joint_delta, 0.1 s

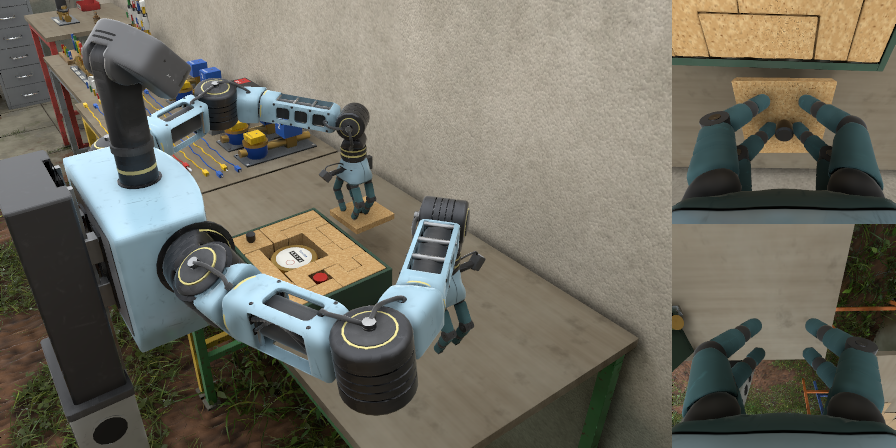R joints 119 78 -115 119 -83 90 -50, 401 -330 958, 0 0 -100, -1 -100 0, 44, tips 19 -31 131, 19 30 131, -19 30 131, -19 -31 131. L joints 98 27 -103 75 -81 82 137, 560 139 921, 1 0 -100, -2 100 0, 29, tips 19 23 131, 19 -22 131, -19 -16 134, -19 17 134. Torso joints 658. Base. Camera -143 -898 1660, 45 72 -53, 84 -55 -3

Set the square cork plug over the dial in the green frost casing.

R500499500499500500500501i500500500m500499500r500500500 L538592501709500506290501t500500500i500500500m500513496r500487496 B500500500
